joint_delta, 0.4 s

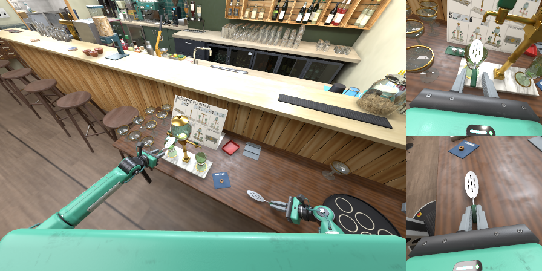R joints -28 24 18 97 -97 69 -89, 348 -373 27, 40 67 -63, 85 -52 -1, 11. L joints 5 45 -30 105 -149 27 11, 595 265 146, 76 -38 -52, -44 -90 0, 35. Torso joints 808. Base. Camera 132 1 817, 67 1 -74, 1 -100 0

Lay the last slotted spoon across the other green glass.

R494476515614428461670489 L462529540565493530527501 B500500500
